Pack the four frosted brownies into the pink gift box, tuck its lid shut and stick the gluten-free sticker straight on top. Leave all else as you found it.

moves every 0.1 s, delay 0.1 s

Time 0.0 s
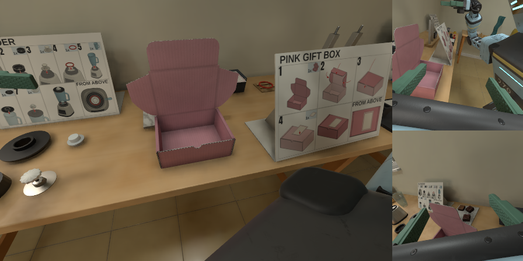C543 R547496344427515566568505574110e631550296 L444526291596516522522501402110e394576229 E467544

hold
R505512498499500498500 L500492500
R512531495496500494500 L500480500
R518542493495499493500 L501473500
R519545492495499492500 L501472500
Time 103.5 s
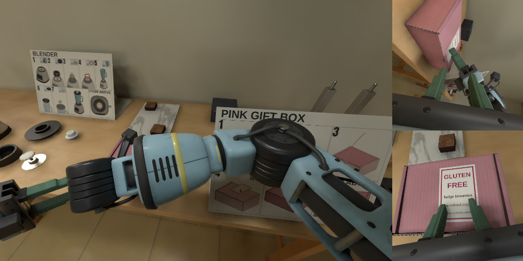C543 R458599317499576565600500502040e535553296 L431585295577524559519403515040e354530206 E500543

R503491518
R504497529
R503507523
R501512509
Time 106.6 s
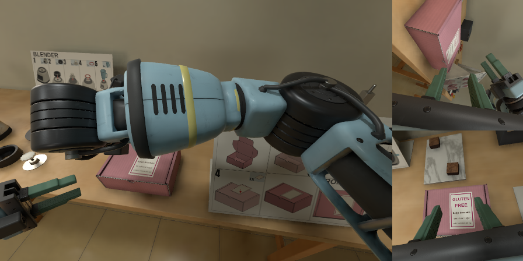C542 R460571322499576565600500502060e538533297 L431585296577524559519403515040e354530207 E500543

R500498501
hold
hold
R500501500
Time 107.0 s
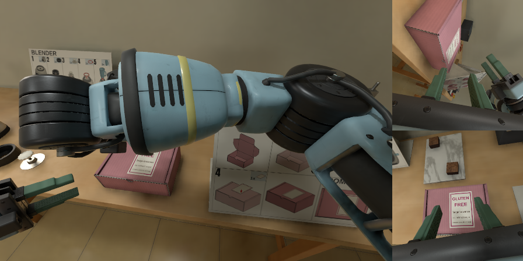C543 R460569321499576565600500502060e538531296 L431583295577524559519403515040e355529205 E500543

hold
hold
hold
hold
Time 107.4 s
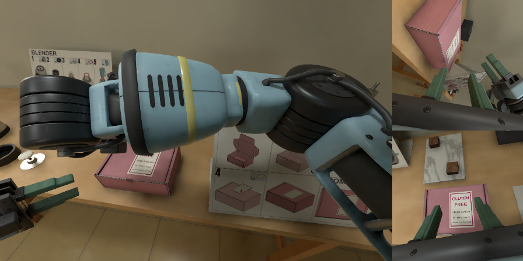C543 R460569321499576564600500502060e538531296 L431584295577524559519403515040e355529205 E500543

hold
hold
hold
hold
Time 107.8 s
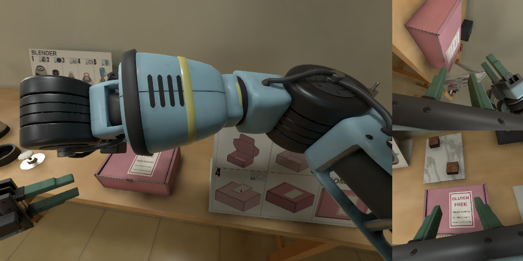C543 R460569321499576564600500502060e538531296 L431584295577524559519403515040e355529205 E500543

done
